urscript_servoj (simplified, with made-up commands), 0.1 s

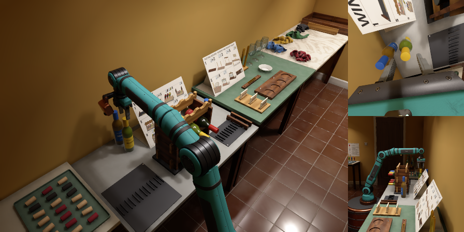R joints 1 20 67 0 93 -90, 855 -18 262, 0 0 -100, -100 3 0, 56. Base. Camera -64 462 1085, 57 -52 -64, -66 -75 1
servoj([0.0214, 0.3470, 1.1724, -0.0047, 1.6170, -1.5629])
rq_move(126)
set_base([0.000, 0.000, 0.0000])

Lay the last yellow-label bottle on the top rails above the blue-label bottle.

servoj([0.0200, 0.3516, 1.1693, -0.0031, 1.6163, -1.5869])
set_base([0.000, 0.000, -0.0001])
